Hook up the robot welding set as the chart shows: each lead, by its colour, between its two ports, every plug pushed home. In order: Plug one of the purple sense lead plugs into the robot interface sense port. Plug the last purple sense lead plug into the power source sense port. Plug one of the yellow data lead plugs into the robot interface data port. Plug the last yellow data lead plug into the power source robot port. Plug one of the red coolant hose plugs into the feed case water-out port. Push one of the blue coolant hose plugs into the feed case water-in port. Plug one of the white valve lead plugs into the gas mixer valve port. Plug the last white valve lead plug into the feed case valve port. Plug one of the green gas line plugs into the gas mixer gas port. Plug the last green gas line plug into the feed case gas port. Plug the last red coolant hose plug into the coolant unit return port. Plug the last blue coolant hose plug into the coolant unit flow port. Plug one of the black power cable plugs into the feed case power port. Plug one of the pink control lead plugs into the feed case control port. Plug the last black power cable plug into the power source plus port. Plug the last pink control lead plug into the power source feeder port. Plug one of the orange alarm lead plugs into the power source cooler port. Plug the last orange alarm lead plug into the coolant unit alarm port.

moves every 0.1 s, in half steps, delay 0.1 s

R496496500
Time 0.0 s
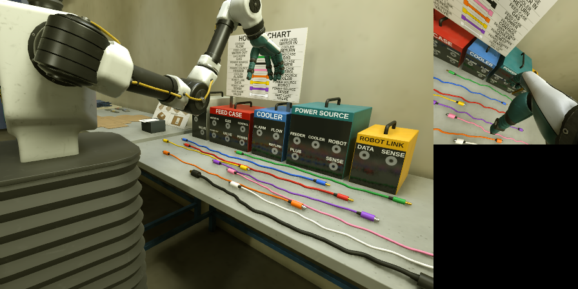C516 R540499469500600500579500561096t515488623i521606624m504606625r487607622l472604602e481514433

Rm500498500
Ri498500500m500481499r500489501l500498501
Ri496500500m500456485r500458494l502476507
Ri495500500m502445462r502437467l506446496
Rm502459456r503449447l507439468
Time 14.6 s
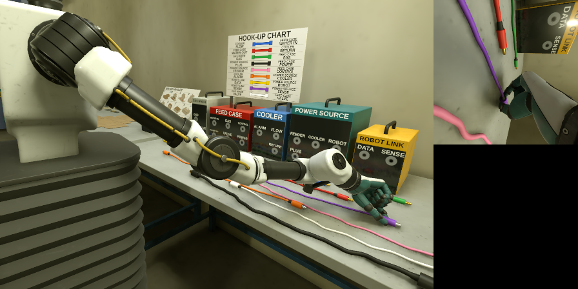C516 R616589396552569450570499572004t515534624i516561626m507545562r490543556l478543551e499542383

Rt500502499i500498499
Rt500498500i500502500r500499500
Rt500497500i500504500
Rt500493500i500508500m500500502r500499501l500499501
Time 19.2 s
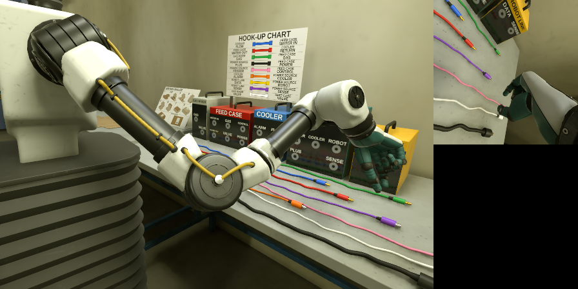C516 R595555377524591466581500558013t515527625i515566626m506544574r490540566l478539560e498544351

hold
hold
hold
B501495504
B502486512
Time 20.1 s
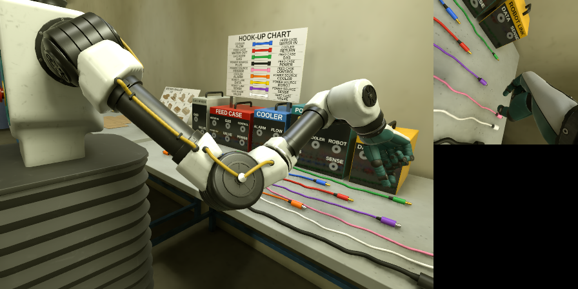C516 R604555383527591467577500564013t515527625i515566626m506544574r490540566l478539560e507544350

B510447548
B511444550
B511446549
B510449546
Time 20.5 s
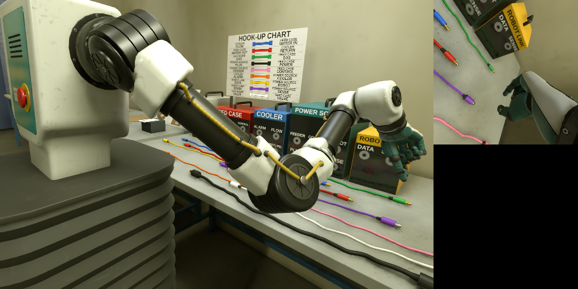C516 R622555395531591472567500574013t515527625i515566626m506544574r490540566l478539560e530544351

B509454541
B507462534
B505470527
B503482516
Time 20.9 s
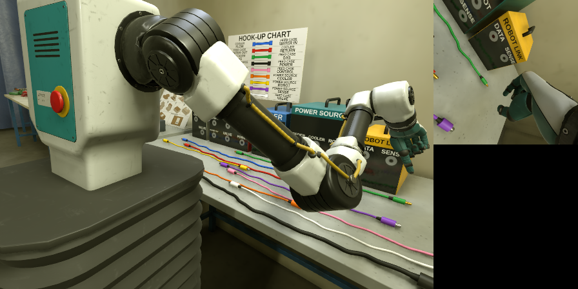C516 R635555408534591475559500581013t515527625i515566626m506544574r490540566l478539560e549544354

hold
hold
hold
hold
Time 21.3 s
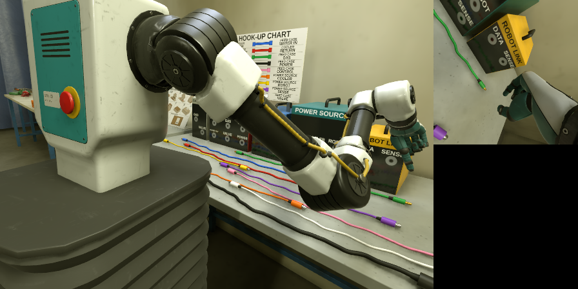C516 R636555411535591476557500582013t515527625i515566626m506544574r490540566l478539560e554544355

hold
hold
hold
hold
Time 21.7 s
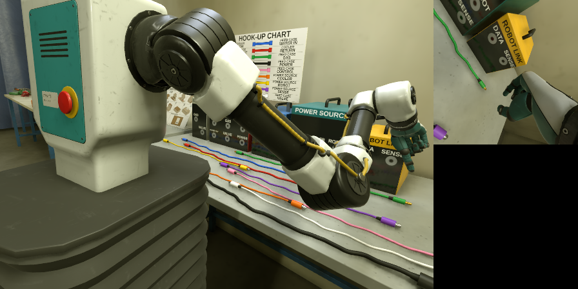C516 R637555410534591476557500582013t515527625i515566626m506544574r490540566l478539560e554544354

hold
hold
hold
R489498489500502500500
R477500475500504500500
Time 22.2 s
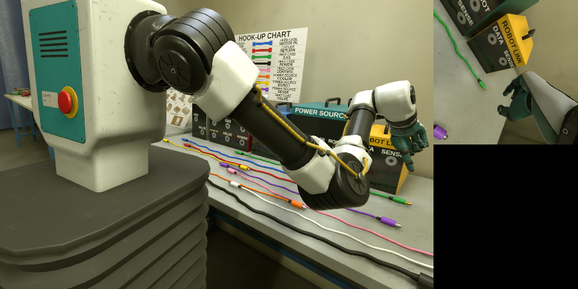C516 R637555410534591476557500582013t515527625i515566626m506544574r490540566l478539560e554544354

R458510451500508500500
R443520435500512500500
R438538428500516500500
R442552433500516500500
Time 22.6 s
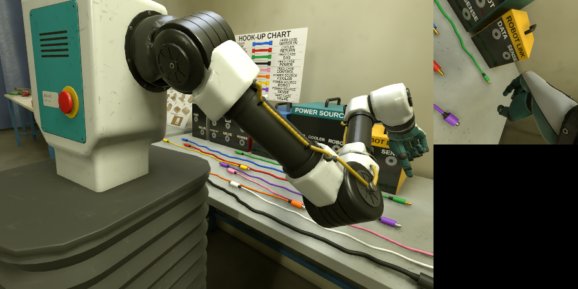C516 R630557403533591474561500579013t515527625i515566626m506544574r490540566l478539560e553545341

R452564448500514500500
R466564466500510500500
R480552482500508500500
R489536493
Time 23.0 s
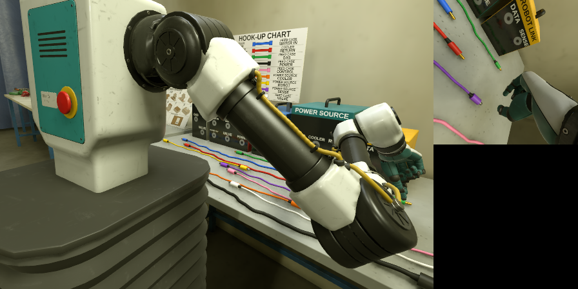C516 R621569392531591471568499573013t515527625i515566626m506544574r490540566l478539560e548545323

R496514500
R498504500
hold
hold
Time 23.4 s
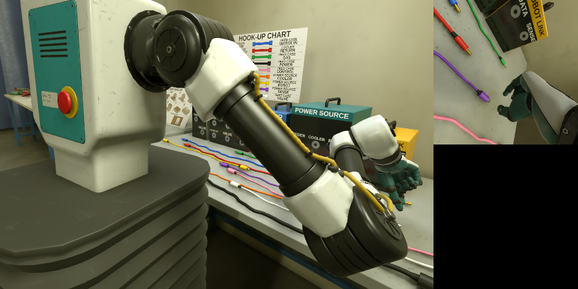C516 R620574391531591471570500572013t515527625i515566626m506544574r490540566l478539560e546547322

hold
hold
hold
R498496502
R498496504
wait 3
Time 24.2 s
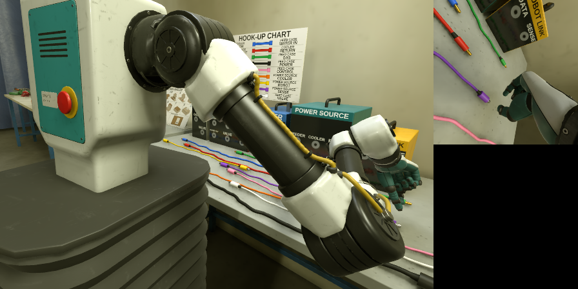C516 R620574391531591471570500572013t515527625i515566626m506544574r490540566l478539560e546547323

R496502502496500496500
R491510507491500491500
R484520512482500482500
R482526520477502475500
R477532521473502473500
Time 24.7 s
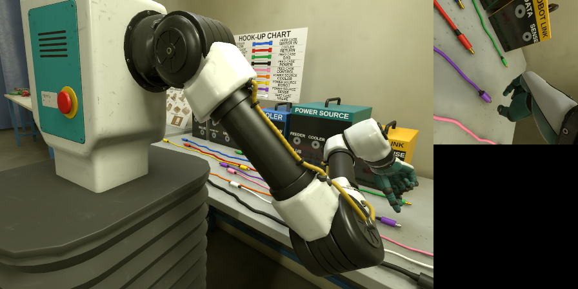C516 R619576392536587466570500572013t515527625i515566626m506544574r490540566l478539560e541553328

R477534521471500472500
R480534516475500475500
R484534512480500480500
R491532507
